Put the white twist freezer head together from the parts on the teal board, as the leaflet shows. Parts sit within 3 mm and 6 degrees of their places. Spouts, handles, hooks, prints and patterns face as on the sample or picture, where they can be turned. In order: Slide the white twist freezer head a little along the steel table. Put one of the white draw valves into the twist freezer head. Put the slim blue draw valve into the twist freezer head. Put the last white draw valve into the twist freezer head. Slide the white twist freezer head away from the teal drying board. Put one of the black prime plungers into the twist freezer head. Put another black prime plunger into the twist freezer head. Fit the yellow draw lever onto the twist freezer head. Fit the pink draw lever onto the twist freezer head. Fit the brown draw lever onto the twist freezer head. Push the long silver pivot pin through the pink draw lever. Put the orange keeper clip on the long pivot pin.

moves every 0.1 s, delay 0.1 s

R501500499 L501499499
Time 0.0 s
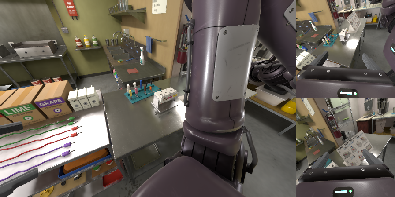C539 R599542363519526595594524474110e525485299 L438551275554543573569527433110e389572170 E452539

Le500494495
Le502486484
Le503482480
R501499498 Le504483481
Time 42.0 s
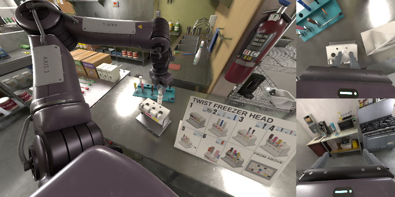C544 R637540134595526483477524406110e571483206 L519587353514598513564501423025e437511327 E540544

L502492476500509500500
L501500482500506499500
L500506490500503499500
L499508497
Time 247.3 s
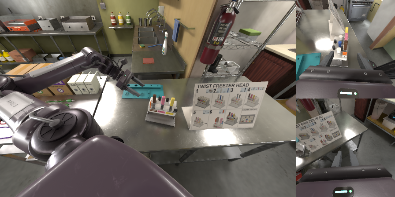C547 R647559231534564569590500456024e565481210 L490592353580557480476500403080e392551301 E541547

L481473503
L484477502
L487482502
L491487501
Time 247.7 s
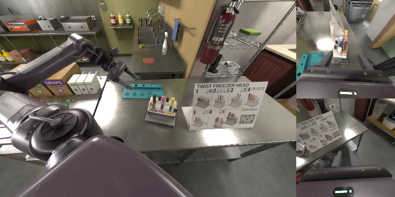C547 R647559231534564569590500456024e565481210 L482581355580557480477499403080e391550300 E541547

L494491500
L497495499
hold
hold
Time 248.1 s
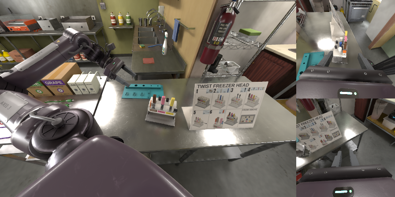C547 R647560231534564569590500456024e565481210 L480578356580557480476499403080e392549300 E541547

hold
hold
hold
hold
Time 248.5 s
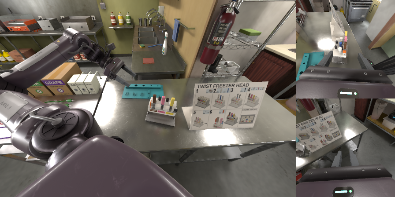C547 R647560231534564569590500456024e565481210 L480578356580557480476499403080e392549300 E541547

hold
hold
hold
hold
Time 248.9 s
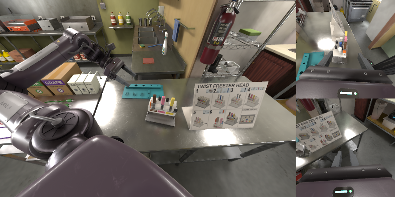C547 R647560231534564569590500456024e565481210 L480578356580557480476499403080e392549300 E541547

done
